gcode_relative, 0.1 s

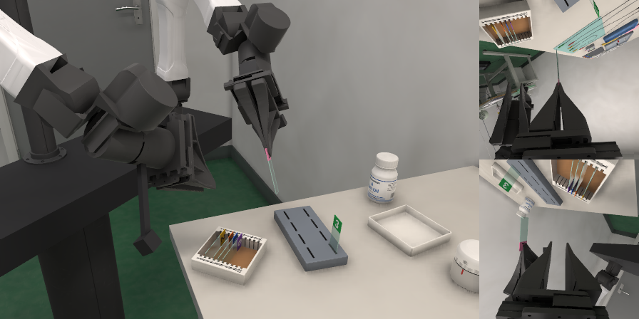R 416 -29 139, 15 87 -48, -90 -8 -43, 22. L 473 71 177, 50 -72 -48, 87 40 31, 0. Camera 760 -473 457, -48 76 -44, 84 54 1

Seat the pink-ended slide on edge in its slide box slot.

T1 G91 G1 X-0.5 Y0.4 Z6.1 A2.7 B-1.7 C0.1 S22.0
T2 G91 G1 X-10.0 Y0.2 Z1.5 A-0.5 B-2.5 C-2.6 S0.0
